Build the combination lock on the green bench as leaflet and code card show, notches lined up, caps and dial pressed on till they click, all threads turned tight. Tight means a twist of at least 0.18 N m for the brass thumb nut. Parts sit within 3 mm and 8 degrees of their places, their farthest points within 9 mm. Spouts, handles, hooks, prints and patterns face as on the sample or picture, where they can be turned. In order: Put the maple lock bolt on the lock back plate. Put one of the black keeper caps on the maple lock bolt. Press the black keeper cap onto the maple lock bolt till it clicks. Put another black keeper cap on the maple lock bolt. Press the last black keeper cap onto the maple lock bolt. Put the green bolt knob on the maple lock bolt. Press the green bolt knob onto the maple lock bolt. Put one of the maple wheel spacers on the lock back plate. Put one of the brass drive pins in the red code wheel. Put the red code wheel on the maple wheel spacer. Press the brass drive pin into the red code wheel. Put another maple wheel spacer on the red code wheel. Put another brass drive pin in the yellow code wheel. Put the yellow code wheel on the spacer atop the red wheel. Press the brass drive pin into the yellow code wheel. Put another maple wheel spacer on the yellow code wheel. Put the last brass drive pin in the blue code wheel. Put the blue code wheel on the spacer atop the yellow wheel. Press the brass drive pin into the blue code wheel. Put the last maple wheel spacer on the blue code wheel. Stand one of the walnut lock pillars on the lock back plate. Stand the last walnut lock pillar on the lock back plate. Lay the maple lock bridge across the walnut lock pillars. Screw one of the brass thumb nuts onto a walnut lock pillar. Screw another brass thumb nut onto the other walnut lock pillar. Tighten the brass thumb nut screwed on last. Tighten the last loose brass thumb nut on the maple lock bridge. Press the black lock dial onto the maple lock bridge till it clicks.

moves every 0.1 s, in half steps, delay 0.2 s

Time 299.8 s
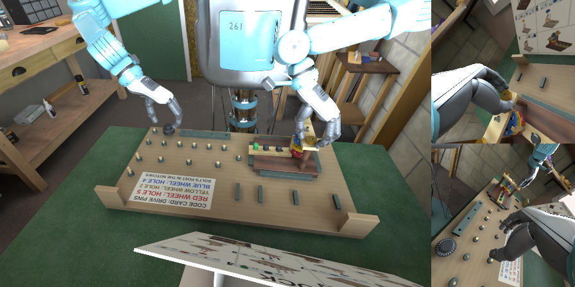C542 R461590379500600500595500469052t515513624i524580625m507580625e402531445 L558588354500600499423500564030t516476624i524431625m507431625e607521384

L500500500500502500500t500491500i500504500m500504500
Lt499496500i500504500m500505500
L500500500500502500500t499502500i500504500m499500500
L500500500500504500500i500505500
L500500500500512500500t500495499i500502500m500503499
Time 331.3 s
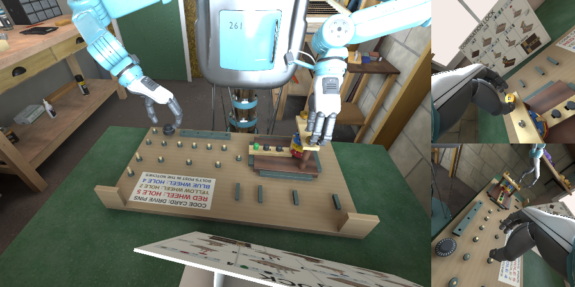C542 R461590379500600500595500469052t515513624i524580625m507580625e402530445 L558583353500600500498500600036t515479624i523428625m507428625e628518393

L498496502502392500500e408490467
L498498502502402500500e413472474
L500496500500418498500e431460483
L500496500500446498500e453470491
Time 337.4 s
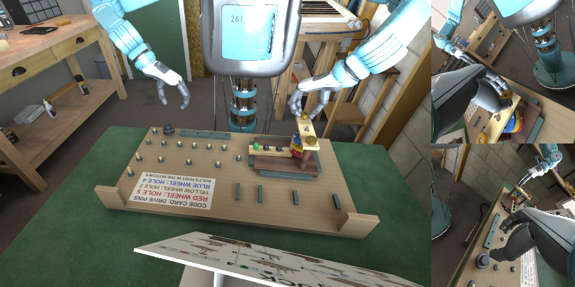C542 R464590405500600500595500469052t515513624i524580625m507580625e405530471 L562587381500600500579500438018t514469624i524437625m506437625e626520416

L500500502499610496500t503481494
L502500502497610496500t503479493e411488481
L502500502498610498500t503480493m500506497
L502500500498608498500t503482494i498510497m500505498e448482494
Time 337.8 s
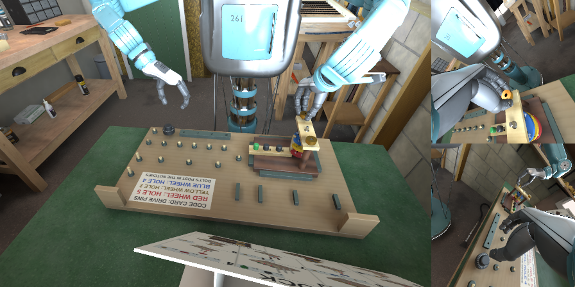C542 R464590405500600500595500469052t515513624i524580625m507580625e405530471 L562587381499600501520501402018t515470624i524437625m506439624e605521409

L502498500499596496500t502483495i498509497m500504498
L502498500497578496500
L502500500498546498500t501484495
hold
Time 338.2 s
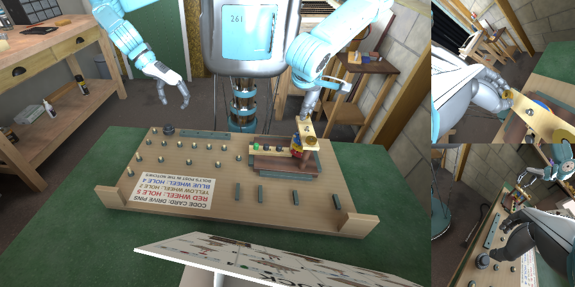C542 R464590405500600500595500469052t515513624i524580625m507580625e405530471 L562587381499600501442500419018t516471624i525437626m506439624e593518408

hold
L502498500498494498500t500488497i498507498m500503499
L502498500498480498500t500496499i499502499m500501499
L502500500498444498500t500501500i500499500m500499500e508506500
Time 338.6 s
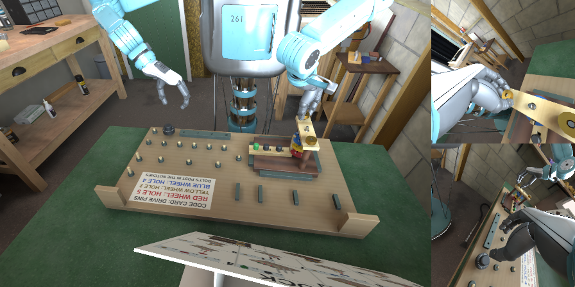C542 R464590405500600500595500469052t515513624i524580625m507580625e405530471 L562587381499600501432500427018t516471624i524437625m506439624e593517408

L502500500498410498500t501501500i500499500m500499500
L504500497500394498500t501501500i500498500m500498500
L505500497500390498500t501501500i500497500m500497500e558508507
L505500497500390498500t502503500i500496500m500495500
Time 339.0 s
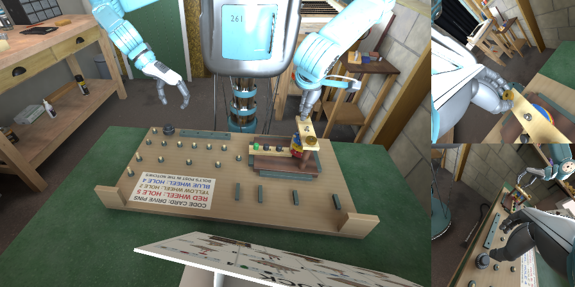C542 R464590405500600500595500469052t515513624i524580625m507580625e405530471 L562587382499600500463500407021t515473624i524436625m506438624e595519408

L502500500498390498500e591496517
L502502500500390500500t500501500i500497500m500497500
L502500498500390500500e603490537
L502500500500390500500m500498501
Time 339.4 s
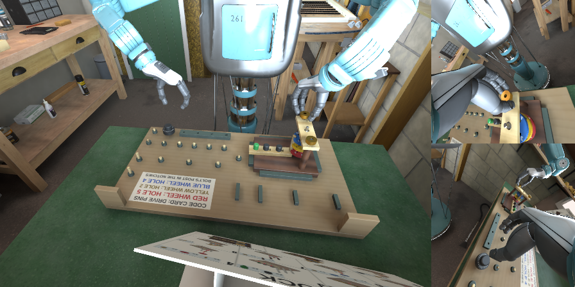C542 R464590405500600500595500469052t515513624i524580625m507580625e405530471 L562587381500600500540500408028t516476625i524432625m506433624e610520410

L500498500498392500500t499500500e591478545
L500500500498396500500t499500500
L500500500498402500500
L500500502498416500500e541460531
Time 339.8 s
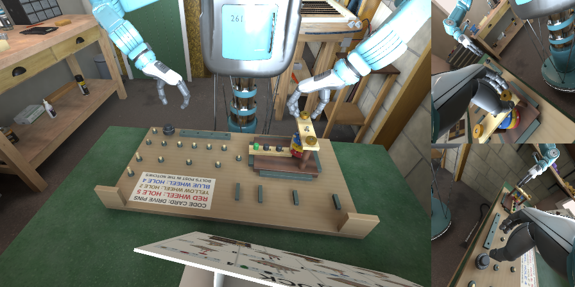C542 R464590405500600500595500469052t515513624i524580625m507580625e405530471 L563587381501600500596499474030t516476625i524430625m506431625e630518418

L500498502498434502500
L498498500500446502500
L500500500502448502500
L498500502502448500500e505486505
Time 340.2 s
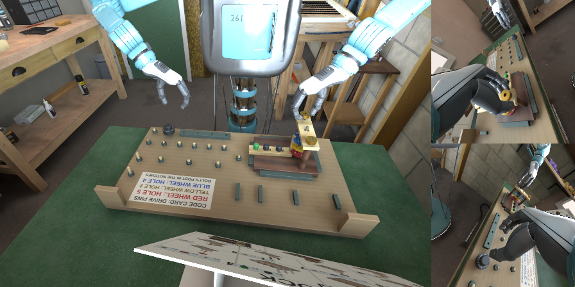C542 R464590405500600500595500469052t515513624i524580625m507580625e405530471 L563587381501600500595500530030t515476625i524430625m506431625e639510424

L498500502500446500500e512522508
L500500500500442500500e521546512
L502498498498440500500e514554509
L502500498500428500500
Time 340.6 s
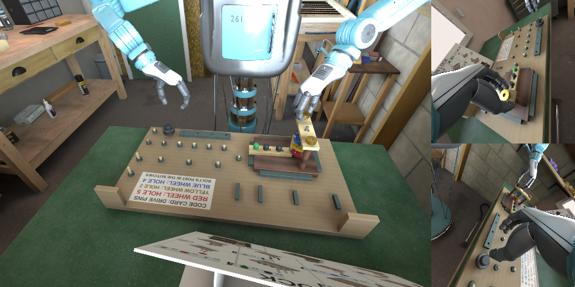C542 R464590405500600500595500469052t515513624i524580625m507580625e405530471 L562587382500600501577499563030t515476625i524430625m506431625e640508425

L499498496500410500500
L498500498498398500500
L498500498498394500500
L498500498500392500500e419522451
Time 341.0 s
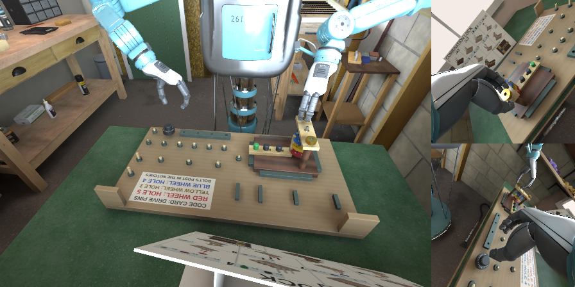C542 R464590405500600500595500469052t515513624i524580625m507580625e405530471 L563587382500600501539499592031t515476625i524430625m506431625e640517425

L500500500500390498500e409512451
L498500500500390498500e406512458
L498502500502392498500e407500463
L498502502502402498500e415478470
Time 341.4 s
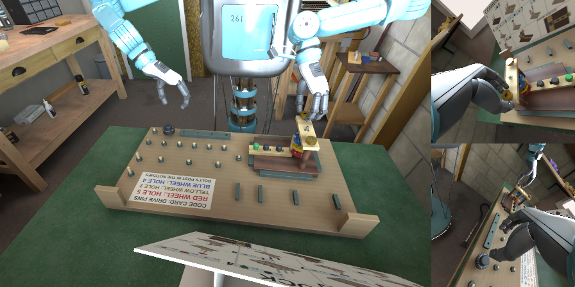C542 R464590405500600500595500469052t515513624i524580625m507580625e405530471 L562587381499600500453500588031t515476625i524430625m506431625e624522415

L500500500502416498500e431466479
L500498500500442498500e455472489
hold
hold
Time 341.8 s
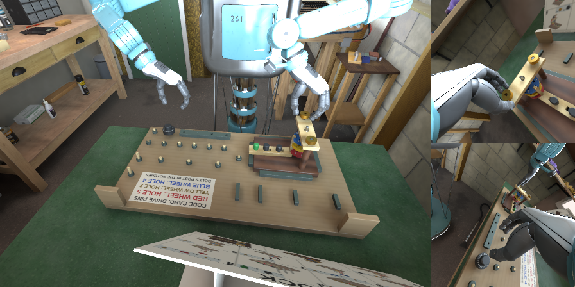C542 R464590405500600500595500469052t515513624i524580625m507580625e405530471 L562587381500600500408500540031t515476625i524430625m506431625e607519409

L500500500500500500500t500499500i500501500m500501500
L500500500t500494500i500506500m500505500e500492500
L502500500500502500500e500486500
Lt500495500i499506500m500505500e500484500
L502500500500504500500t500497499i499501499m500501499
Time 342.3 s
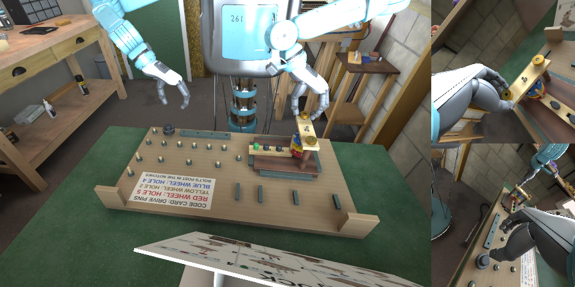C542 R464590405500600500595500469052t515513624i524580625m507580625e405530471 L562587382500600500406500535028t515475625i524432626m506432625e604517409

Lt501488496i499505498m500504498
L500500500500512500500t502480493i499509497m500507496
L502500500500548500500t502479493i499510497m500508497e527480505
L502500498500586500500t502476491i498512496m500509496
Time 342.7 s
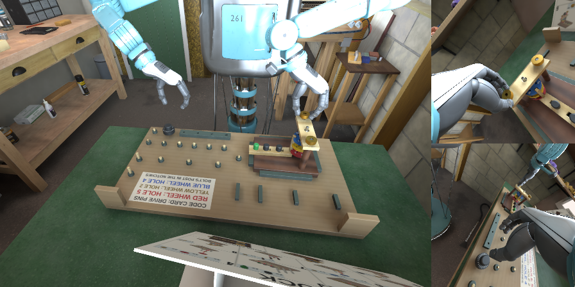C542 R464590405500600500595500469052t515513624i524580625m507580625e405530471 L562587381500600500407500537020t515471624i524436625m506437624e604515409

L502500498500604500500t502474490i498514496m499510496
L502498500500608500500t503471488i498515495m499510495
L502498500500610500500t503471488i498516495m499512495
L500500500500612500500t503472489m500511496e590482543
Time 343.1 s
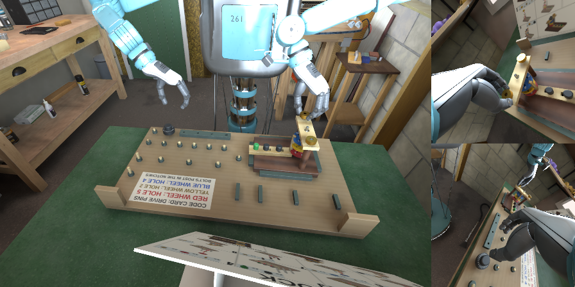C542 R464590405500600500595500469052t515513624i524580625m507580625e405530471 L562587382500600500438500578017t515469624i524436625m506438624e613511411

L500500500500612502500t503474490i497515495m500510496
L500500500502610502500t503476491i497514495m500509496e568480546
L500500502502604500500t503479493i497512497m500508497
L499502504502598500500t502482494i498511496m500507497e513454516
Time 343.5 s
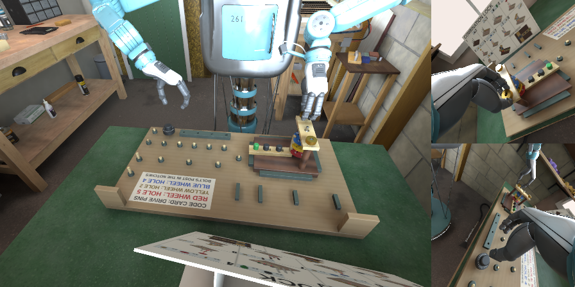C542 R464590405500600500595500469052t515513624i524580625m507580625e405530471 L563587381500600500513500599016t515469624i525436625m506438624e632508419

L499500504500576502500t502483495i498511497
L499500504500550502500t502485495m500507497
L499502504502536502500e467454490
L500502502502532500500i499511497e474470491
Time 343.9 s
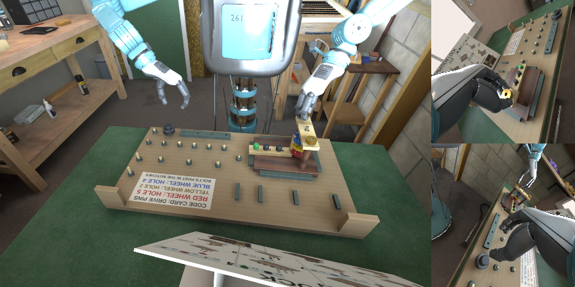C542 R464590405500600500595500469052t515513624i524580625m507580625e405530471 L563587381500600500573500568017t515469624i524436625m506438624e636500423

L500500500500530498500t502483494
L498500502500530500500t502481494i498512496m500508497
L499500504502530500500
L499500504502542500500e530580506
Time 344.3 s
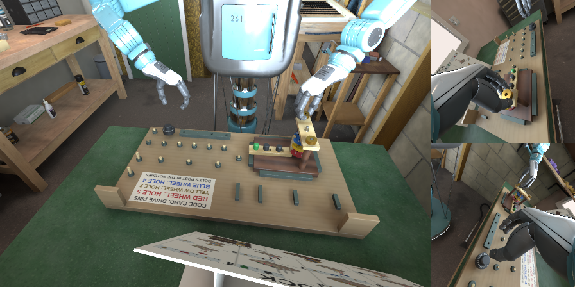C542 R464590405500600500595500469052t515513624i524580625m507580625e405530471 L563587381500600499588500548017t515469624i524436626m506438624e632495422

L499502504502562498500e519592502
L503500504502576500500
L503500504502590500500
L501500504502602500500
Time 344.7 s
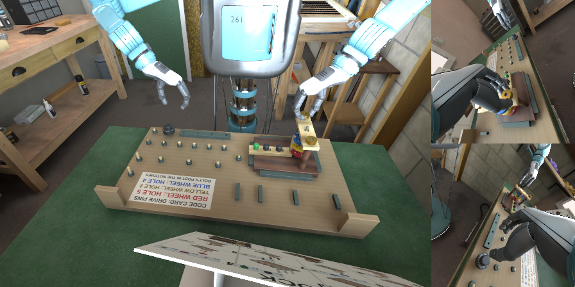C542 R464590405500600500595500469052t515513624i524580625m507580625e405531471 L563587381500600499598500518017t515469624i523436625m506438624e638510423

L501500504502608500500e419526453
L501500504502610500500
L501500504502612498500e396508458
L503500504502612498500
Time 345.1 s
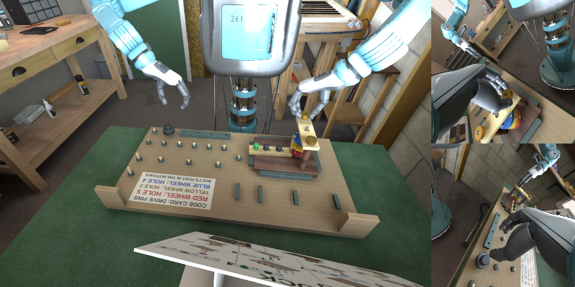C542 R464590405500600500595500469052t515513624i524580625m507580625e405530471 L562587381500600500587500450017t515469624i523435625m506437624e627519416

L503500504500612498500e399494473
L503500504500610498500
L503500504499610496500t504482494i499511497e424488489
L503500504499610496500
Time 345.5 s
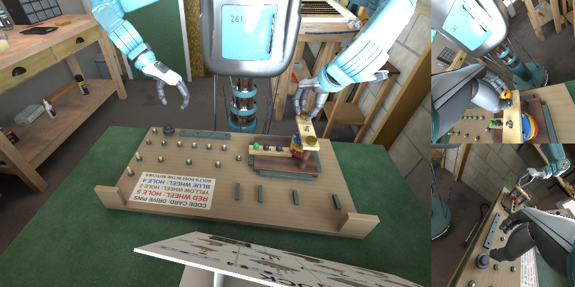C542 R464590405500600500595500469052t515513624i524580625m507580625e405530471 L562587381499600500534500406017t514469624i523436625m506438624e606520409

L504500501499598496500
L504500501499582496500i499509497m499506497e477482498
L504500499499552496500t502482494
hold
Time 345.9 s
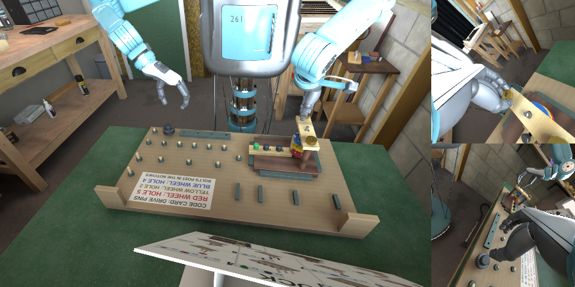C542 R464590405500600500595500469052t515513624i524580625m507580625e405530471 L562587381499600500450499414017t515470624i524437625m506439624e594518408

L504500499500504498500
hold
Lt502483495i499508498m500505498
L504498499500494498500t501493498i499503499m500502499
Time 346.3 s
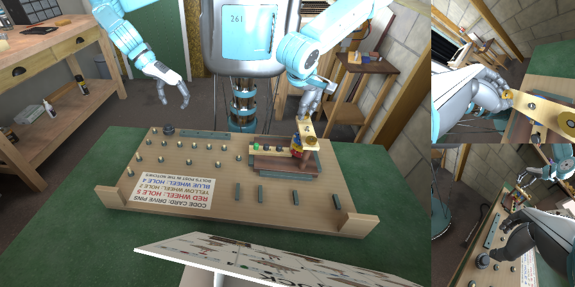C542 R464590405500600500595500469052t515513624i524580625m507580625e405530471 L562587381499600500431500427017t515470624i524437625m506439624e592516408

L504500499500484498500t500501500i500499500m500499500
L504500499500452498500t500501500i500499500m500499500
L504500499500414498500t501501500i500498500m500498500
L504500499500394498500t501501500i500497500m500498500e537514503
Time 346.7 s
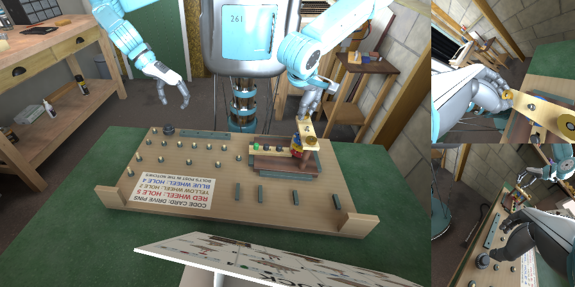C542 R464590405500600500595500469052t515513624i524580625m507580625e405530471 L562587381500600500433500426018t515471624i524437625m506439624e593517408

L504500499500390500500t502503500i500496500m500496500
L502498500500390500500e573502510
L500500500500390500500
L500500500500390500500m500499500
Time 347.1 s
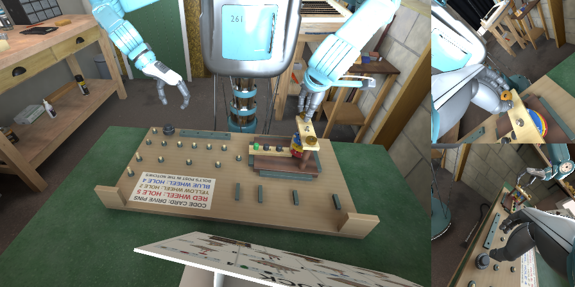C542 R464590405500600500595500469052t515513624i524580625m507580625e405530471 L563587381500600500498500400025t515474624i524433625m506435624e600520408

L500500502502390500500m500498501e598490531
L500498502502392500500i500499500m501498501
L500498502500392500500
L500500502500394502500e583476549
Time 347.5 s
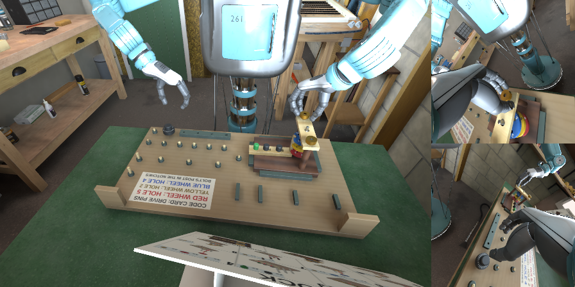C542 R464590405500600500595500469052t515513624i524580625m507580625e405530471 L563587381500600500570499429029t515476624i524432625m506433624e620519413

L500500502500398502500
L500498502500412500500
L498498500500434502500e517456515
L498500500500448502500
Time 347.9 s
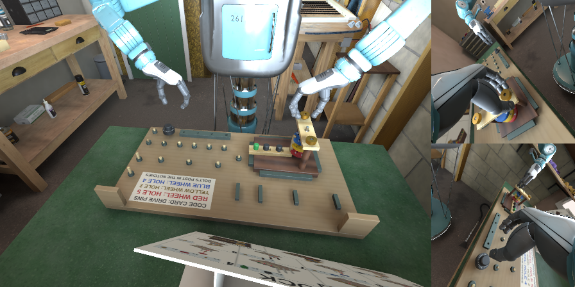C542 R464590405500600500595500469052t515513624i524580625m507580625e405530471 L563587381501600500600499498030t515476624i524431625m507431625e636514422

L500500500500452500500e494456501
L498500502500454500500e496470503
L499500504500452500500e505502505
L498502502500450500500e520534510
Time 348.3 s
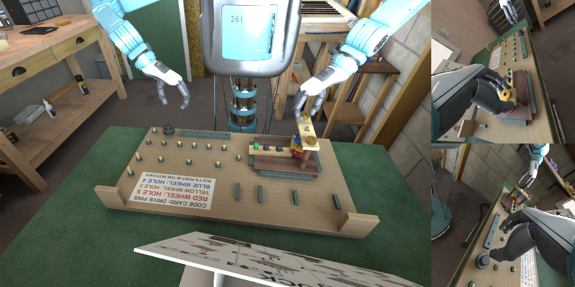C542 R464590405500600500595500469052t515513624i524580625m507580625e405530471 L563587381501600500592499540030t515476624i524431625m507431625e638504424

L500500498500448500500e520552510
L501498496500446500500e516554509
L502496498498430500500
L502502500498410500500
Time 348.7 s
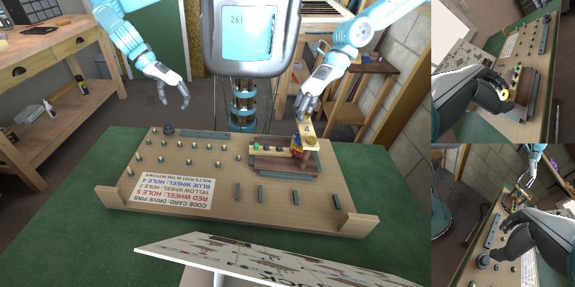C542 R464590405500600500595500469052t515513624i524580625m507580625e405531471 L562588382501600501575499566030t515476624i524431625m507431625e641509425

L497500496498396500500
L497500496500392500500e429518451
L498500500500392500500
L500500500500392498500e409512453
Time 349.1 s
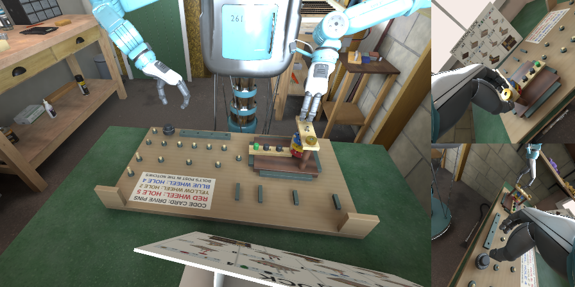C542 R464590405500600500595500469052t515513624i524580625m507580625e405530471 L563587382500600500519500598030t515476624i524431625m507431625e636518422

L500500500500390498500
L498500500500392498500e410506467
L498502502502402500500e415484472
L498500500502418498500e431468479
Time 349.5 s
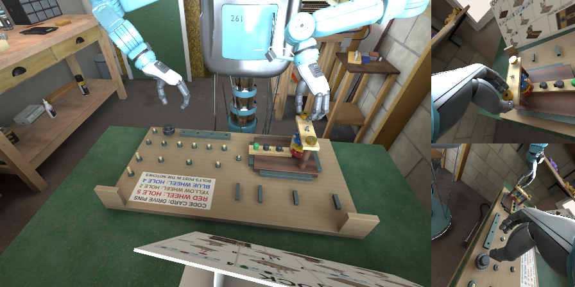C542 R464590405500600500595500469052t515513624i524580625m507580625e405530471 L563587381499600500443500582030t515476624i524431625m507431625e619521413

L500498500500446498500e455474489
L500498500
L500500500500496500500
hold
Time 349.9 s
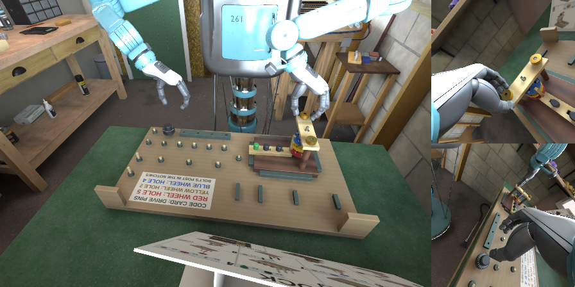C542 R464590405500600500595500469052t515513624i524580625m507580625e405530471 L562587381500600500407500537030t515476624i524431625m507431625e605517409

hold
hold
Lt500496500i500503500m500504500
L500500500500502500500t500495500i500505500m500505500
Lt500495500m500505500
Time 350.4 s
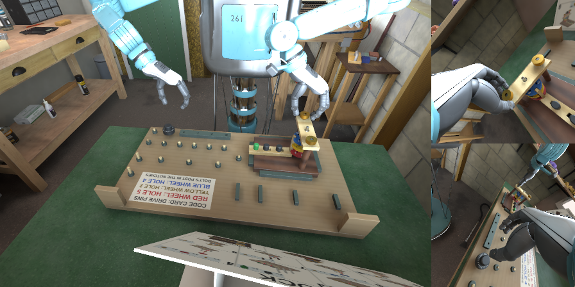C542 R464590405500600500595500469052t515513624i524580625m507580625e405530471 L562587381500600500406500535030t515476624i524431625m507431625e604517409

L500500500500502500500t500498500i500505500m500504500
L502500500500504500500t500494498i499502499m500502499
L502500500500512500500t501482495i498507498m499507497
L500500498500548500500t503471489i498512496m499512494
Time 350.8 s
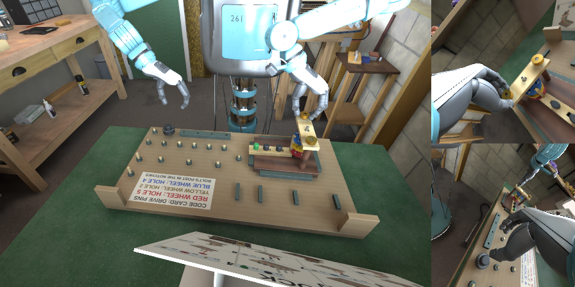C542 R464590405500600500595500469052t515513624i524580625m507580625e405530471 L562587382500600500407500536022t516473625i524435625m507436625e604517409

L502500498500586500500t503469487i498514495m499513494e553474512
L502498500500604502500t503470488i498515495m500513495
L502498498500608502500e581468527
L500498498500610500500t502472489
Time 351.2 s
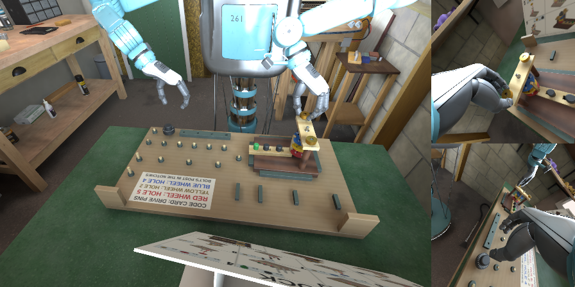C542 R464590405500600500595500469052t515513624i524580625m507580625e405530471 L562587382500600500424500565017t516469624i524436625m506438624e610514410

L500498500500612500500t502474490i498513496m499510496
L500500500500610502500t501477491i499512496m499509496e581482547
L498500500500608502500t501480493i499511497m499508497
L498500502500604500500t500482494i499510497m500507497e541470533
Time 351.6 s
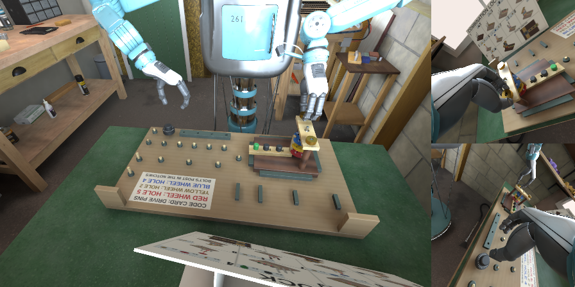C542 R464590405500600500595500469052t515513624i524580625m507580625e405530471 L563587381500600501504499600017t516469624i523436625m506439625e628510417

L499502504502600502500t500484495i498509497m500506497
L499500504502578502500t500485495
L497500505500550502500m500508497
L499500504500534500500t501481494i499512497m500509497
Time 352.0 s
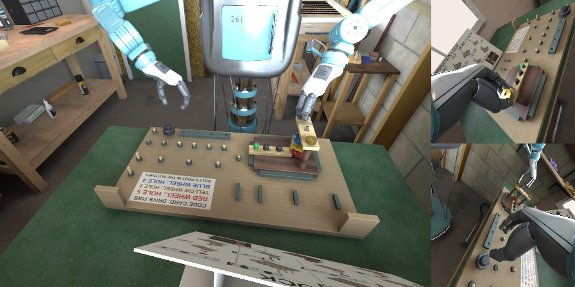C542 R464590405500600500595500469052t515513624i524580625m507580625e405531471 L563587381500600501570499572018t515469624i524435625m506437625e637503424

L498500502502530500500t502477492i499513496m500511496e469462490
L498500502502530500500i499514496m500512495
L498500502500530500500t502478492i498513496m500511495
L499500504502530500500t502480493i498512496m499510496
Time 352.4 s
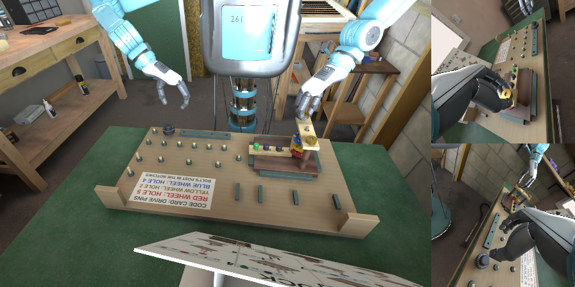C542 R464590405500600500595500469052t515513624i524580625m507580625e405530471 L563587381500600500585500553018t515469624i524435625m506437625e632494422

L499500504502540498500t502481493i498511496m499509496e530578506
L499500504502560498500t501482494e519590502
L501500504502574500500t501483495i498510497m500508497e501584496
L501500504502588502500
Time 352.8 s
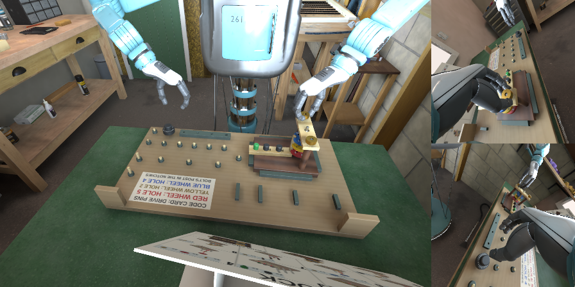C542 R464590405500600500595500469052t515513624i524580625m507580625e405531471 L563587381501600499595500531017t515469624i524436625m506438625e637505423

L501500504502602500500t502481494i498511497
L501500504502608500500t502482494m500509496e419524453
L501500504502610500500t501483494
L501500506502612498500t501484495
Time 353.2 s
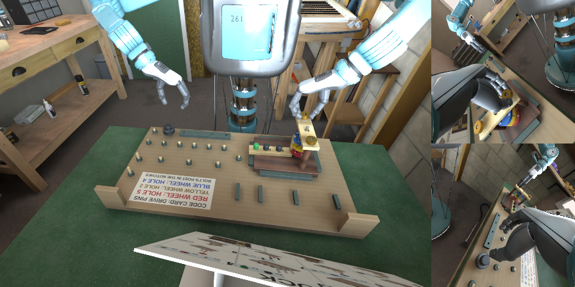C542 R464590405500600500595500469052t515513624i524580625m507580625e405530471 L563587381500600499595500470018t515469624i524435625m506437625e632519419

L501500506502612498500e395502464
L503500504502610498500e399490473
L503500504500610498500i499508497m500507497
L503500504499612496500e422490489
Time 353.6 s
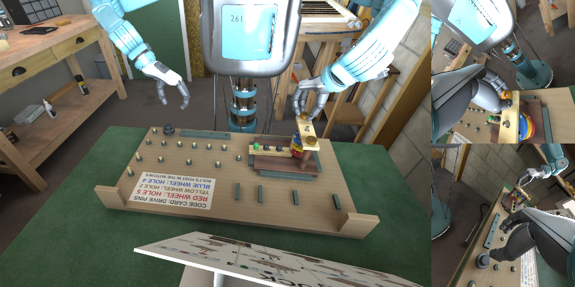C542 R464590405500600500595500469052t515513624i524580625m507580625e405530471 L562588381498600500536500407018t514470624i523437625m506438625e612521411

L502500502499610496500
L502498502499600496500t503482494
L504498501499584496500t504481493i499509497m500508497e477480498
L504498501500554498500
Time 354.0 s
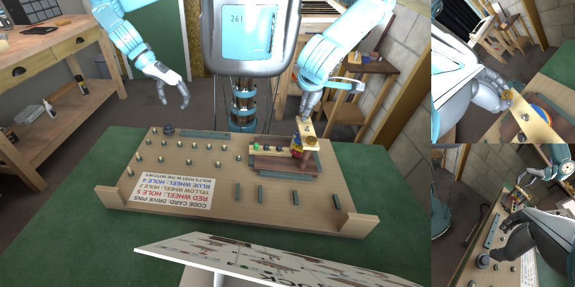C542 R464590405500600500595500469052t515513624i524580625m507580625e405530471 L562588381499600500467500406018t514470624i523437625m506438625e596519408

L504498499500524498500t503479493i499510497
Lt502477492m499508497
L504498499i498511497
Lt502479493i498510497m499507497
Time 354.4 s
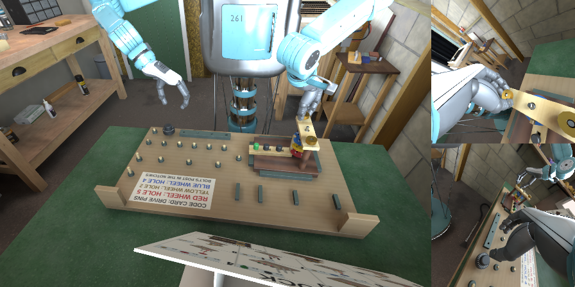C542 R464590405500600500595500469052t515513624i524580625m507580625e405530471 L562588381499600501431500427018t515470624i524437625m507439624e593517408

L504498499500494498500t501490498i499504499m500503499
L504498499500486498500t501500500i501500500m501500500
L504500499500456498500t501501500i501499500m501499500
L504500499500418498500t501501500i500498500m501498500
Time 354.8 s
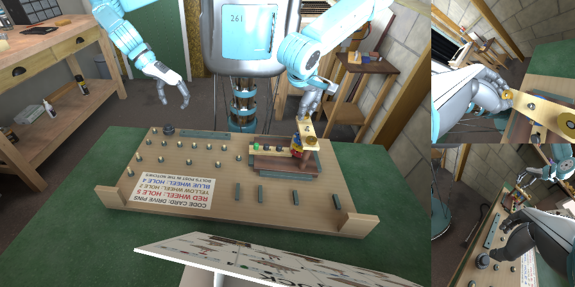C542 R464590405500600500595500469052t515513624i524580625m507580625e405530471 L562588381499600501433500426019t514471624i524437625m506439625e593517408

L504500499500396498500t501501500i500497500m500498500e535512501
L502500500500390498500t501502500i500496500m500497500
L500498500500390498500t501502499i500498500m500497499
L500498500500390500500e585500516
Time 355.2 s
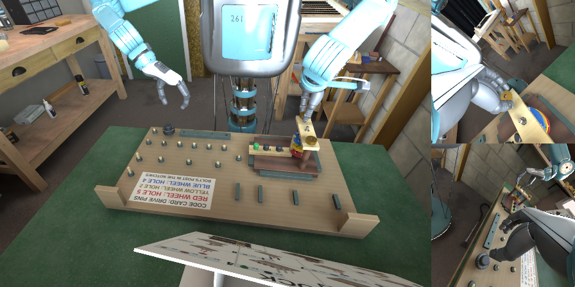C542 R464590405500600500595500469052t515513624i524580625m507580625e405530471 L563588381499600500476500403024t515474624i524435625m507436625e597520408

L500500500500392500500t500501500i500499500m500497500
L500500502500392500500
L500500502500392500500e600488539
L500498500500390502500i500499500
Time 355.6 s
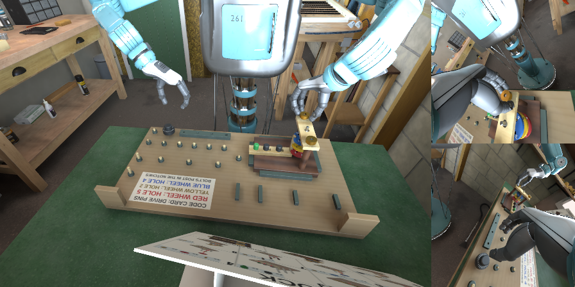C542 R464589405500600500595500469052t515513624i524580625m507580625e405530471 L563587381500600499553499415028t515476624i524433625m507432624e614520411

L500500502500394502500e580476545
L500500502500400502500
L498500502500414500500
L498500502500432500500e524458520
